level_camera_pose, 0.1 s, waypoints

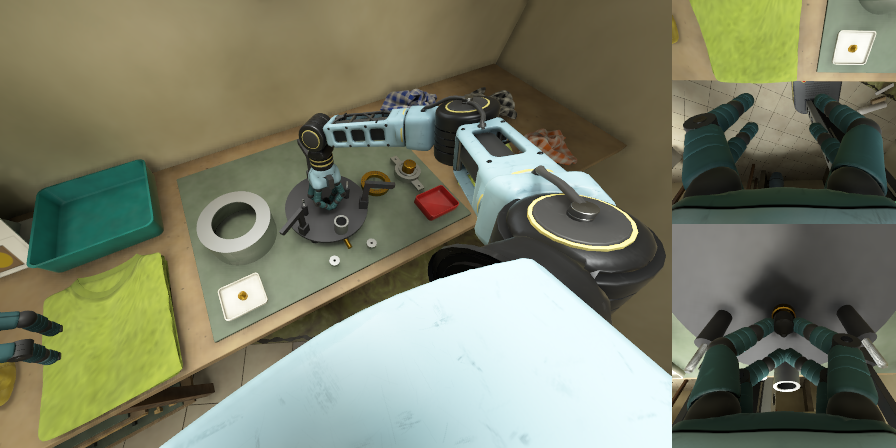R -21 589 424, 10 97 -21, 91 0 43, 14, tips 19 -15 130, 19 15 131, -19 6 127, -19 -4 126. L -407 351 12, 2 100 1, 89 -2 46, 62, tips 19 39 131, 19 -39 131, -19 -39 131, -19 39 131. Base. Head -34 59. Camera 664, 0 86 51, 100 0 0
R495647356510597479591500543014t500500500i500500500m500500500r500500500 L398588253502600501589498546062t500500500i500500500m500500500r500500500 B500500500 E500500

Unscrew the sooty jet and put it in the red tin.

R497647360523597499504500600001t500520491i500469483m500481489r500518489 L398588253502600501589497546062 E501497
